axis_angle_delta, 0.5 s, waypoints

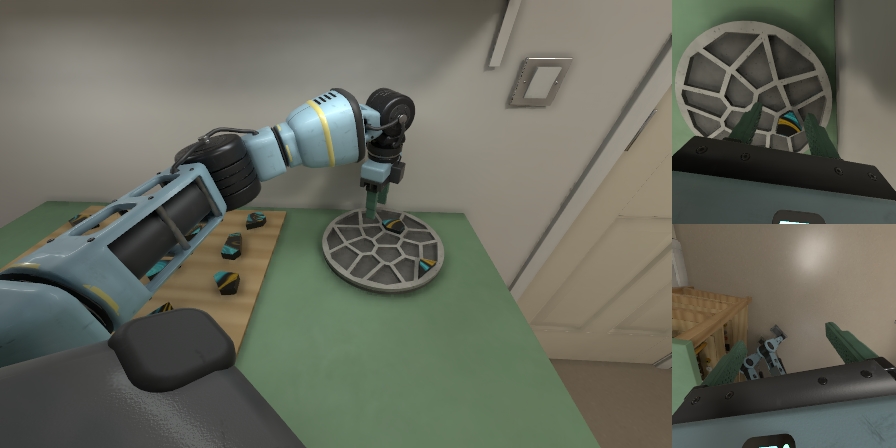R 307 -459 142, 0 1 -100, -50 -87 0, 110. L 650 305 82, 1 2 -100, 98 19 1, 59. Base. Head 40 38. Camera 206 56 418, 60 51 -61, 64 -77 0

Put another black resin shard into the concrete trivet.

right position: 0.0 0.0 0.0; rotation: -0.97 -0.21 -0.15 0.1
left position: -9.1 11.4 0.3; rotation: -0.85 0.11 -0.51 1.1; gripper: 6.1
base: 0.0 0.0 0.0
